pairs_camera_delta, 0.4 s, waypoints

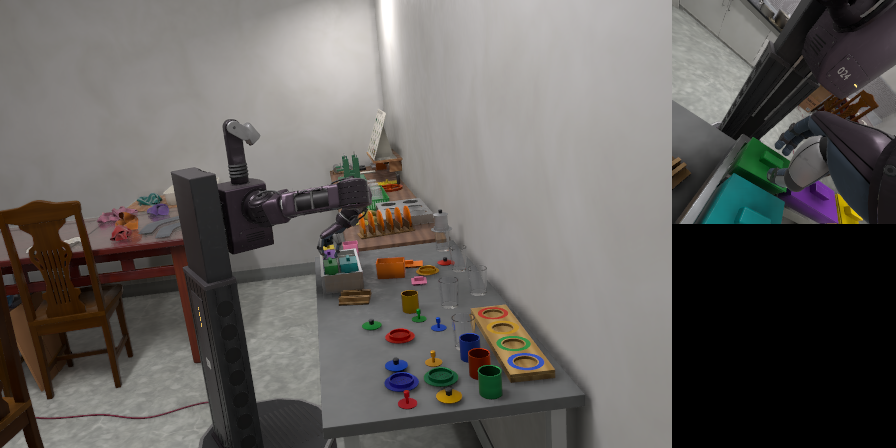R -20 106 2067, 4 97 24, -100 2 5, 25, tips 12 20 104, 20 57 106, 5 57 105, -9 35 48, -18 35 44. Base. Camera 752, -11 -96 -25

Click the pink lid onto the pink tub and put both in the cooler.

position x=+76 y=-23 z=-17 rotation rx=+2.4 ry=+23.7 rz=+5.5 grip=+1 thumb thumb_x=+1 thumb_y=+1 thumb_z=+0 index index_x=+0 index_y=+1 index_z=-1 middle middle_x=+0 middle_y=+2 middle_z=+0 ring ring_x=+0 ring_y=+0 ring_z=+6 little little_x=+1 little_y=-2 little_z=+4 | base forward=+0 left=+0 turn_left=+0.0
